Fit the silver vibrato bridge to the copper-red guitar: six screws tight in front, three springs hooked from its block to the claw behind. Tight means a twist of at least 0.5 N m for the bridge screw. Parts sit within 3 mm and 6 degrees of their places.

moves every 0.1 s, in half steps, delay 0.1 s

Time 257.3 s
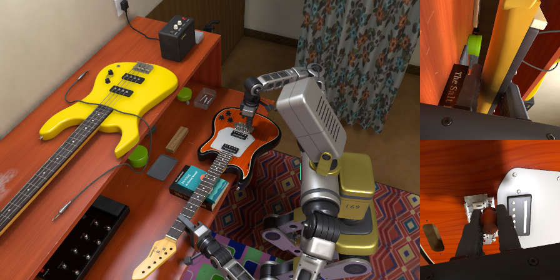C547 R538820568496600495467494406017e606774597 L467821452432501573503400505022e555824361

R503504500495624490500
R503504500495624490500
R501504499497624492500
R501504499497624492500
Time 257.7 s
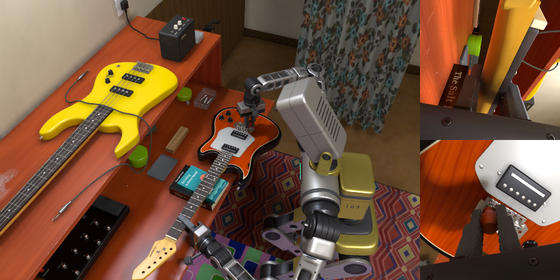C547 R538820568496600496403495478017e606774597 L467821452432501573503400505022e555824361

R501504499494622492500
R500504500495622493500
R500504500497616492500
R500504500497574494500
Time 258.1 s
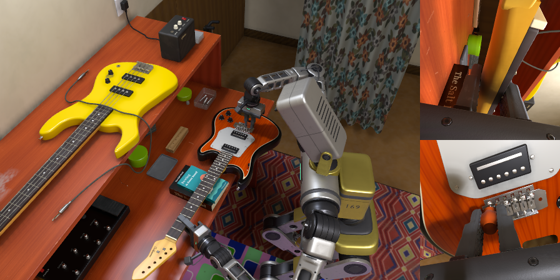C547 R538820568497600496421500561017e606774597 L467821452432501573503400505022e555824361

R500504500497530497500
hold
hold
R500498500501454501500
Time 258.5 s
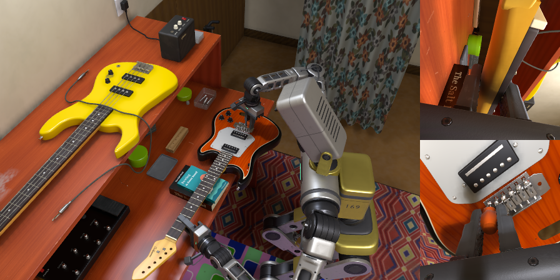C547 R538820568497600495436502577017e606774597 L467821452432501573503400505022e555824361

R501494501502404504500
R500494500503382506500
R500496500503382506500
R497498500503382506500
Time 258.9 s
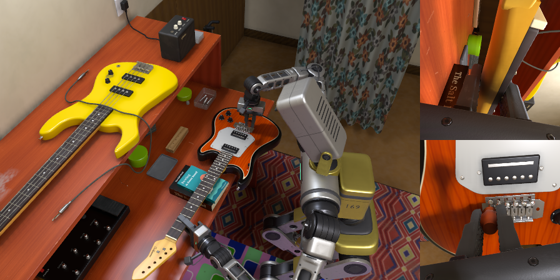C547 R538819568497600495402498519017e606774597 L467821452432501573503400505022e555824361

R497500500503382506500
R500500500503380506500
R500500500503380506500
R499500499503382506500
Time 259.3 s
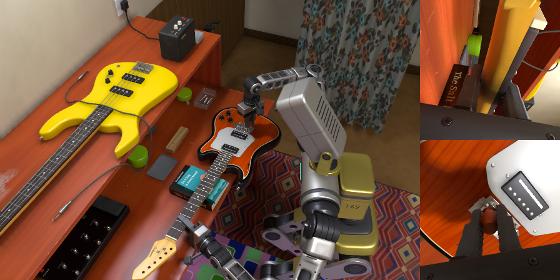C547 R538819568498600495424495435017e605775598 L467821452432501573503400505022e555824361

R499500499502382507500
R500500500502380507500
R500500500503380506500
R499500499503382506500
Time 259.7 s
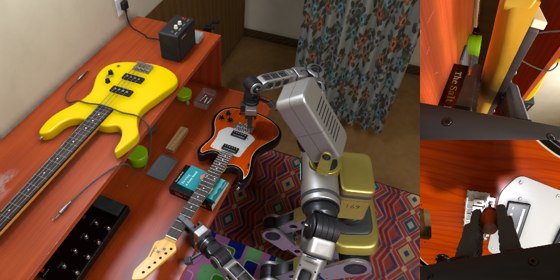C547 R538819568497600495504495400017e605775598 L467821452432501573503400505022e555824361

R499500499503382506500
R500500500503382506500
R500500500502382507500
R500500500502382507500
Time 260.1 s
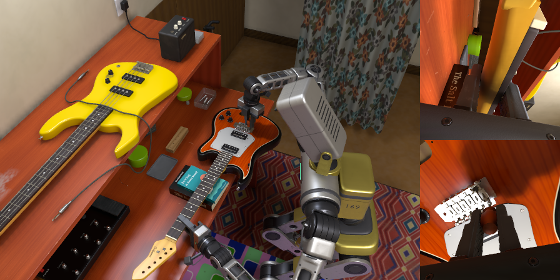C547 R538819568498600495573499432017e605776598 L467821452432501573503400505022e555824361

R501502499503380506500
R501502499503380506500
R500500500503382506500
R499498501503382506500
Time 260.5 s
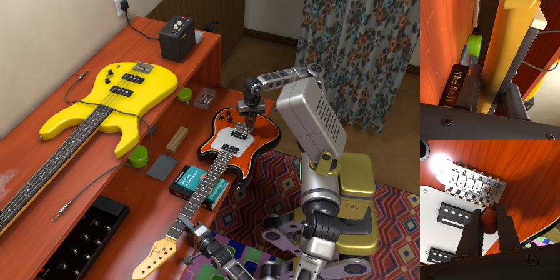C547 R538819568497600495599504515017e606775597 L467821452432501573503400505022e555824361

R500500500503382506500
R500500500503382506500
R500500500503380506500
R499504501503380506500
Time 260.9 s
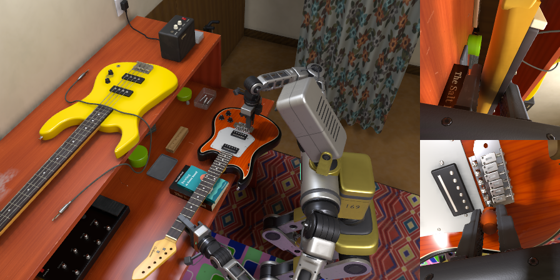C547 R538819568497600495551506586017e606775597 L467821452432501573503400505022e555824361

R500506500503398506500
R500506500501482501500
R499506499498570496500
R499504499497610494500
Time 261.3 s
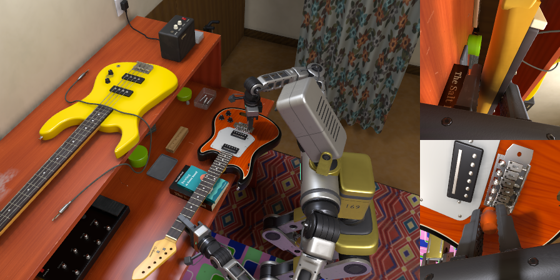C547 R538820568497600495503505600017e606774597 L467821452432501573503400505022e555824361

R497504500497620494500
R497504500497622494500
R497504500498624493500
R497504503498624493500
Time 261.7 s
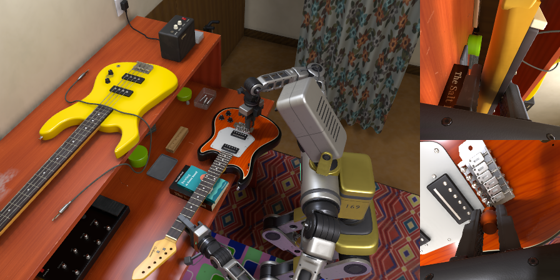C547 R538820568497600495578505562017e606774597 L467821452432501573503400505022e555824361

R497504503498624493500
R499504504498624493500
R499504504498624493500
R499504504500624492500
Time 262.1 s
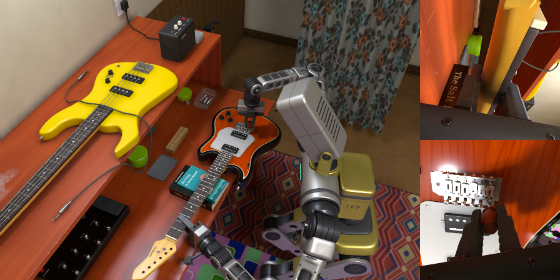C547 R538820567497600494597502478017e606774597 L467821452432502573503400505022e555824361

R500504506500622492500
R502504504498622490500
R503504506498624490500
R503504506498624490500
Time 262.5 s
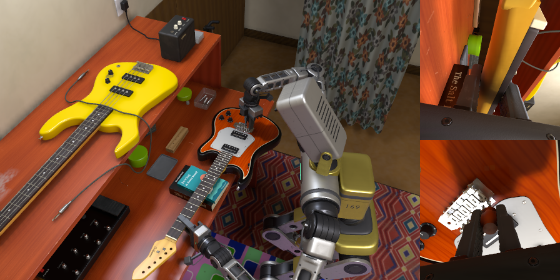C547 R537820568496600494544497410017e606774597 L467821452432502573503400505022e555824361

R504504504498624490500
R504504504498624490500
R506504503495622490500
R506504503495622490500
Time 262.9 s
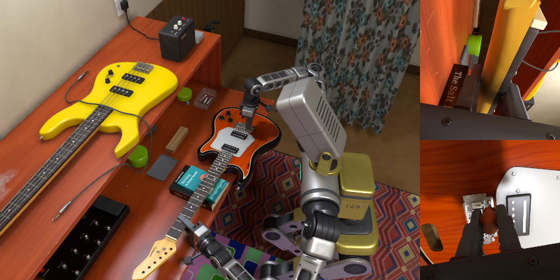C547 R537820568496600495467494406017e606774597 L467821452432501573503400505022e555824361

R506504503495624490500
R506504500495624490500
R506504500495622490500
R504504498494622492500e499508501
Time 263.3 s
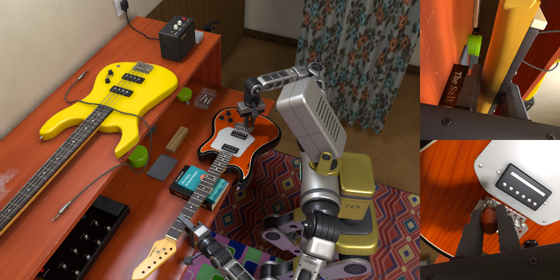C547 R538820568496600496406495468017e606773597 L467821452432501573503400505022e555824361

R504504498494622492500
R501502499494622492500
R501502499495614493500
R501502499497574494500
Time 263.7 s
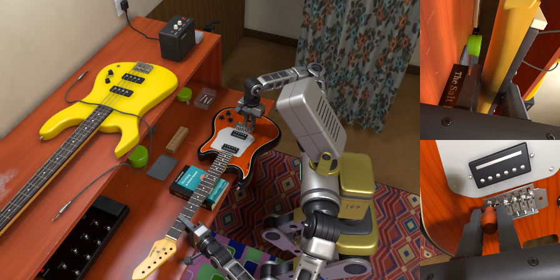C547 R538820568497600496421500562017e606774597 L467821452432501573503400505022e555824361

hold
R499502499499506499500
hold
R499502499500494500500
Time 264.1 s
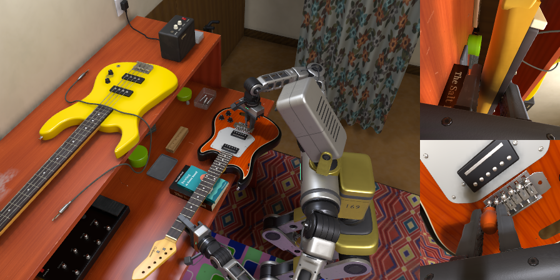C547 R538821568497600495436502577017e606774597 L467821452432501573503400505022e555824361

R499498499500452503500
R497494497502404504500
R499494499503384506500
R500498500503382506500
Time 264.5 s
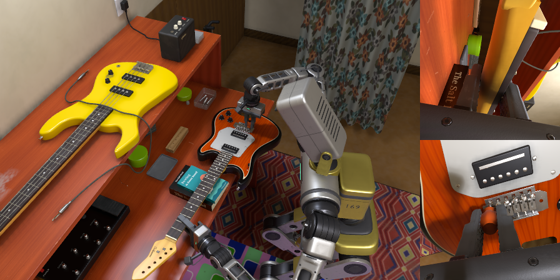C547 R538820568497600495408500540017e606775598 L467821452432501573503400505022e555824361

R500500500503382506500
R500500500503382506500
R500500500503382508500
R500500500502380507500
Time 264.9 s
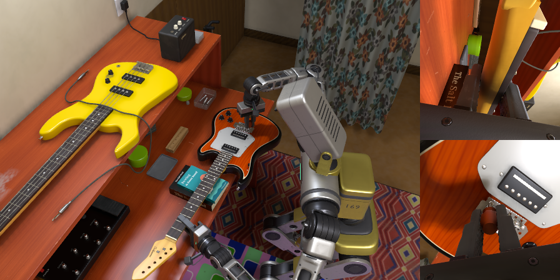C547 R538820568498600495407496464017e605775598 L467821452432501573503400505022e555824361

R500500500503380506500
R500500500503382506500
R500500500503382506500
R499500501503382506500
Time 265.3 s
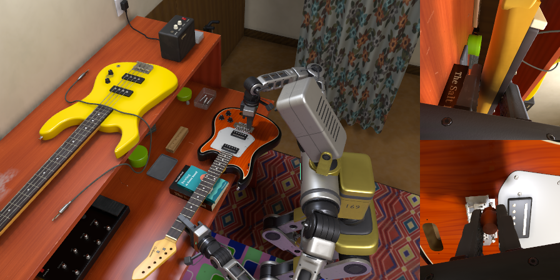C547 R538820568498600495481495402017e606775597 L467821452432501573503400505022e555824361

R499500501502382507500
R500500500502380507500
R500500500503380506500
R499500501503382506500
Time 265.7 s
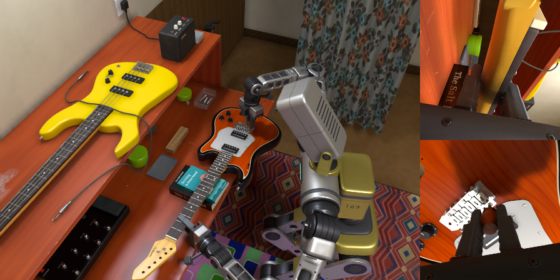C547 R538820568497600495565498424017e606774597 L467821452432501573503400505022e555824361

R499500501503382506500
R497500500503382506500
R499500499503380506500
R500500500503380506500
